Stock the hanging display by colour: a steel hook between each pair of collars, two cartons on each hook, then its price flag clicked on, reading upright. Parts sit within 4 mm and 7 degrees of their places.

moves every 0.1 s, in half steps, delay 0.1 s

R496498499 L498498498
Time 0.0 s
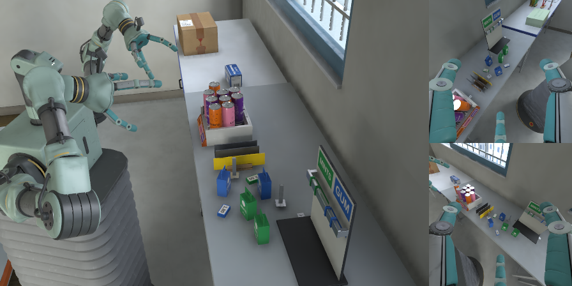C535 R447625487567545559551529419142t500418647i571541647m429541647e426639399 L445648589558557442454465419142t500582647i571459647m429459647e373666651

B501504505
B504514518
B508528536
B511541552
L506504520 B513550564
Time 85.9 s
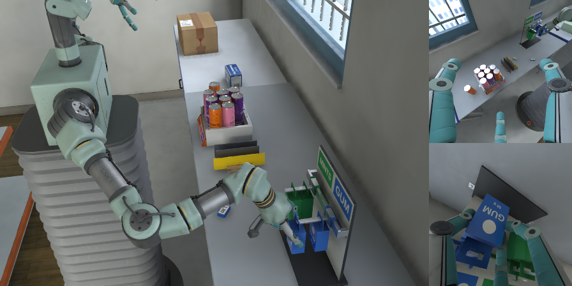C535 R548721462550585513479498598040t500443649i511510648m490508647e452682432 L428623649574558466485465408142t500582647i571459647m429459647e339641682

R528496502
R520498502
R510500500
hold
hold
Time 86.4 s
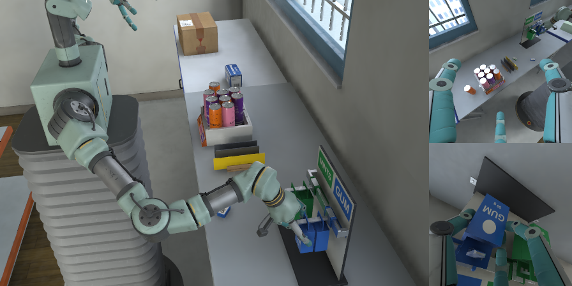C535 R552721463550585513479498598040t500443649i511510648m490508647e456683435 L428623649574558466485465408142t500582647i571459647m429459647e338641682

hold
Rt500491499i503501500m497501500
R498498500t500492499
Rt500491499
Rt500493499i503501500m497501500
Rt500496500i503500500m497501500
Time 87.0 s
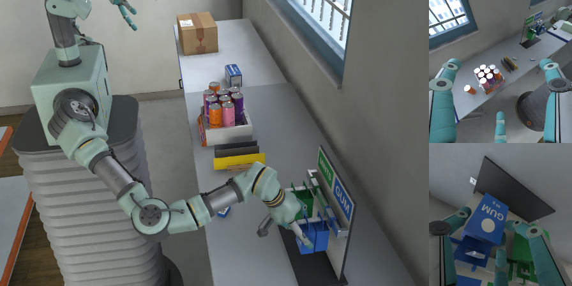C535 R553722463551585513479498598051t500433648i514511648m487509647e456683435 L428623649574558466485465408142t500582647i571459647m429459647e338641682

Ri503500500m497501500
Rt500499501i503500500m497501500
Rt500498500i503500499m497501499
Rt500497500i503501500m497501500
Rt500497500i503501500m497501500
Rt500497500i503501500m496502501
Rt500497499i503501499m496502500
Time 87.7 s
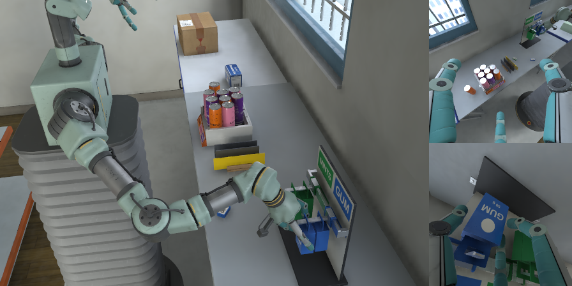C535 R553722463551585513479498598062t500427648i520511647m481511647e456683435 L428623649574558466485465408142t500582647i571459647m429459647e339641682

Rt500496499
R494498499
R482498500
R466498498t500498500
R448498496t500498500
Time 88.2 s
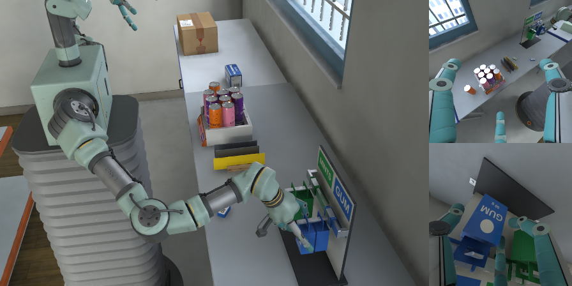C535 R550722463551585513479498598069t500423647i522512646m479513646e454683433 L428623649574558466485465408142t500582647i571459647m429459647e339641682

R434496493t500498500
R417490506500502500500t500497499
R406484524497506503500t500497499
R414478565496514507500t500497499e488496489
R430480603497522514500
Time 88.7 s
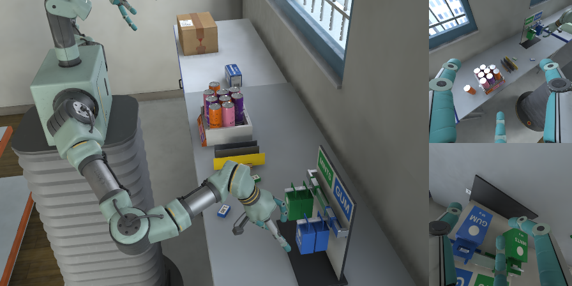C535 R533720466550586509483499599071t500418646i522512646m479513646e444680424 L427623648574558466485465408142t500582647i571459647m429459647e339641682

R444488631499530522500t500498500
R449500636502534529500
R448514632504536536500t500498499
R445524627509536541500
R444534623510538545500
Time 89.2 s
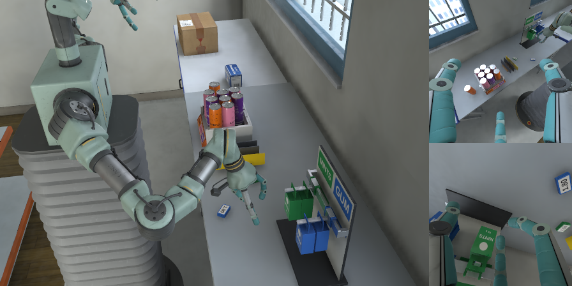C535 R520721495531595501509497600073t500416645i522512646m479513646e461681439 L428623649574558466485465408142t500582647i571459647m429459647e339641682

R444542621511538550500t500499500
R445552617512536554500
R448558611514534556500e545520592
R453564598513532552500
R460566579512526546500
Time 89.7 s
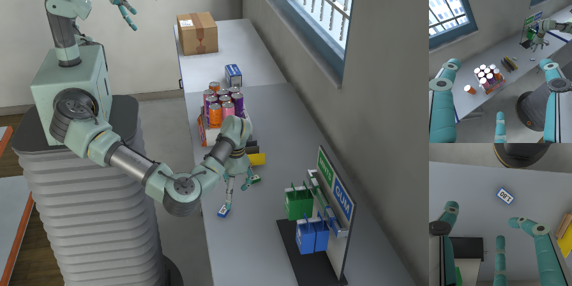C535 R507734521491599506537498593074t500415645i522512646m479513646e474683459 L428623649574558466485465408142t500582647i571459647m429459647e339641682

R471566547508516528500
R481560518505508515500
R491540502
hold
hold
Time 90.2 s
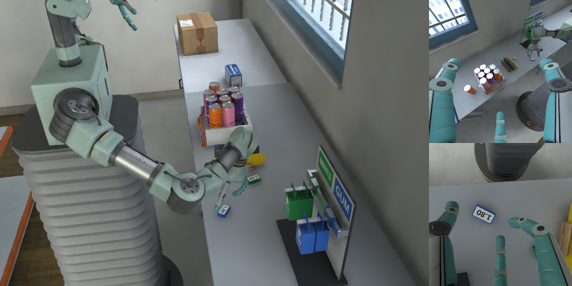C535 R503745528478597511544500590074t500415645i522512646m479513646e473689465 L427623649574558466485465408142t500582647i571459647m429459647e338641682

hold
hold
R498498498
R499498496
hold
R501498496
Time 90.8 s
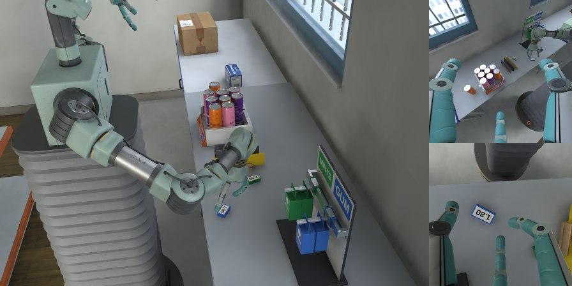C535 R503745528479597511544500590074t500415645i522512646m479513646e473689465 L428623649574557466485465408142t500582647i571459647m429459647e338641682

hold
hold
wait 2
Rt500501500i497499501m502498501
hold
Rt500501500
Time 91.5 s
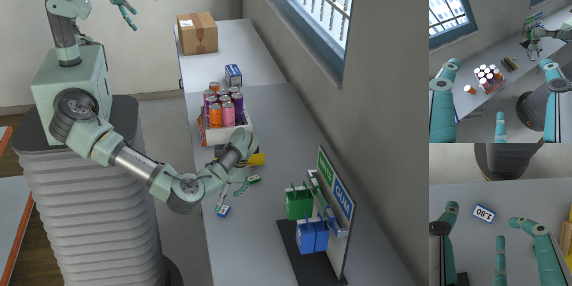C535 R503745528479597511544500590072t500415645i521512647m479512647e473689466 L428623649574558466485465408142t500582647i571459647m429459647e339641682

Rt500502500i497498500m503499500
Rt500502500i498498500m503499500
Rt500503500i498498500
Rt500504501i497499501m503499501
Ri497499500m502498500
Ri497499500m502498500
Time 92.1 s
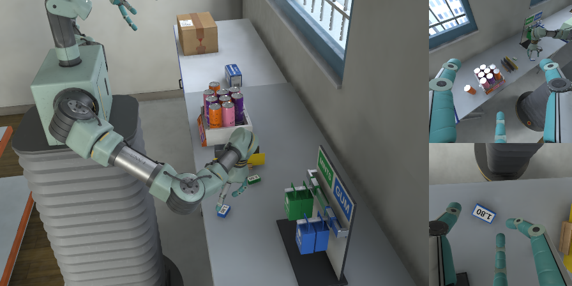C535 R503745527479597511544500590063t500420646i516509648m483510648e473689466 L428623649574558466485465408142t500582647i571459647m429459647e339641682

Rt500501500i497498500m502498500
Rm503499500
Ri497498500m503499500
Ri496498499m503498500
R497502497t500504501i495497499m505497499
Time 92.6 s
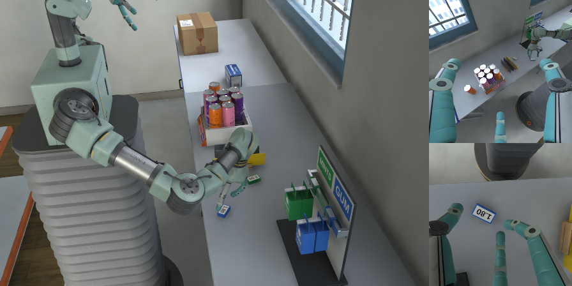C535 R503745527479597511544500590055t500422646i512507648m487508648e473689466 L428623649574558466485465408142t500582647i571459647m429459647e338641682

R495526495
R492550492502502500500
R492556492
R495542493
R495524493
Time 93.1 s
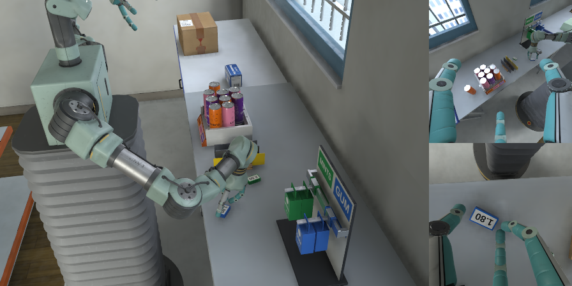C535 R503754526478597511545500589047t500425647i508505647m491505647e470695466 L428623649574558466485465408142t500582647i571459647m429459647e338641682

R496514491e491514502
R495504493e494510501
hold
hold
hold
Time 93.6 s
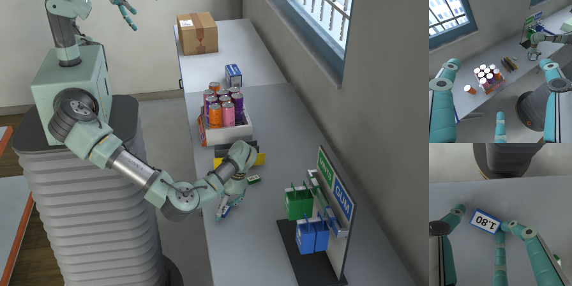C535 R502756526478597511545500589047t500425647i508505647m491505647e469697466 L428623649574558466485465408142t500582647i571459647m429459647e338641682

Rt500510500i497498499m504498499
Rt500531502
Rt500535501
Rt500529499i498499499m502499499
Rt500538493i497496497m503495497
Rt500538492i496489494m504489495
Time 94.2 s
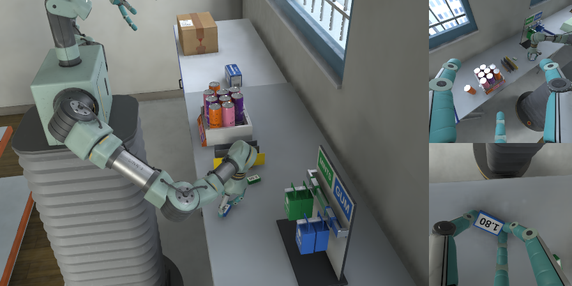C535 R502756526478597511545500589034t500450649i507511648m493511648e469696466 L428623649574558466485465408142t500582647i571459647m429459647e339641682

Rt500538490i495482491m505482491
Rt500537489i492476489m507476490
Rm508476490
Rt500538488
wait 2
R499468496
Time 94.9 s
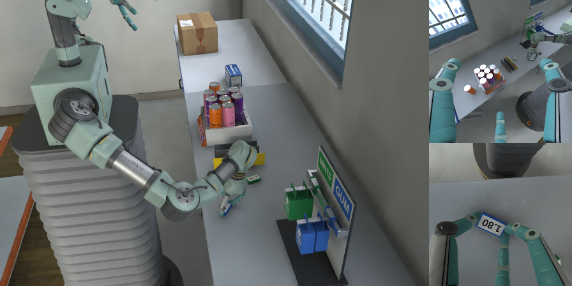C535 R502756526478597511545500589034t500453649i507513647m494513647e469697466 L428623649574558466485465408142t500582647i571459647m429459647e339641682

R502438492503500495500
R516410475519502480500
R531408454535502463500
R546418431543504446500
R556432416539504435500e403526394
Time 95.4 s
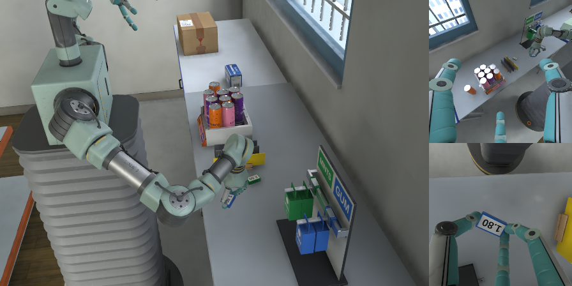C535 R508740520497596528544476587034t500453649i507513647m494513647e463692451 L428623649574557466485465408142t500582647i571459647m429459647e339641682

R561442403529504427500e394530404
R561446395516502422500e392528416
R558448388502502418500
R552450387492502418500
R546452385481502420500
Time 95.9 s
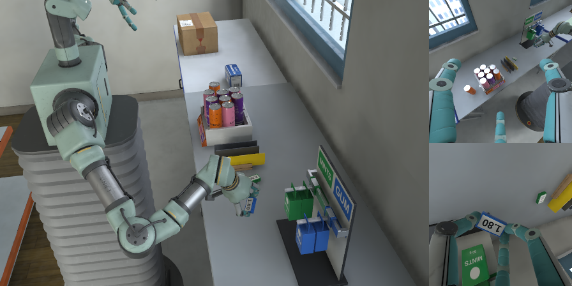C535 R523727497550578538521447582034t500453649i507513647m494513647e440697431 L428623649574557466485465408142t500582647i571459647m429459647e339641682

R540452386473500422500
R533452389464498424500
R526452393459498429500e420508472
R519454400454496432500e426512481
R515458405451498438500
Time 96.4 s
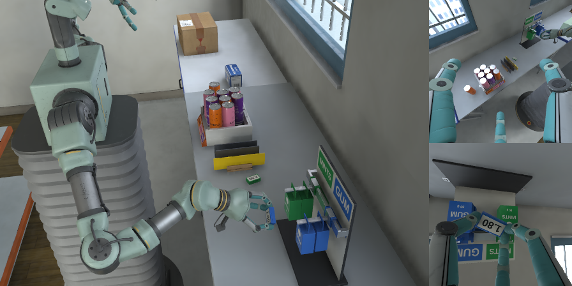C535 R531716472586546523493467594034t500453649i507513647m494513647e421698423 L428623649574558466485465408142t500582647i571459647m429459647e339641682

R520464419451498444500
R531470435457498453500
R546480461470498469500
R551488483
R539494499495500495500
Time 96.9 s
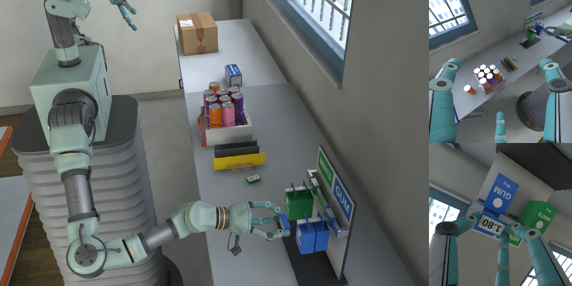C535 R540710459596522515485499599034t500453649i507513647m494513647e418701424 L428623649574558466485465408142t500582647i571459647m429459647e339641682

hold
R502496500
hold
hold
hold
